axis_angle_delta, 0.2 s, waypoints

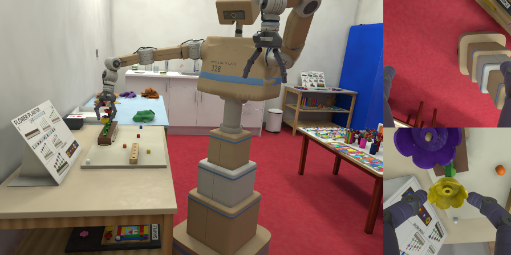R 501 -495 160, 29 20 -94, -57 82 0, 48, tips 0 -32 146, 0 32 147. L 417 380 475, 0 0 -100, 0 -100 0, 126, tips 0 75 146, 0 -74 147. Base. Camera 1336 860 562, -73 -63 -27, -67 74 5

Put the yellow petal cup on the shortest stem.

right position: 0.1 0.1 0.0; gripper: 4.6; thumb: 0.0 0.2 0.0; index: 0.0 -0.1 0.0
left position: 0.0 0.0 0.0
base: 0.0 0.0 0.0
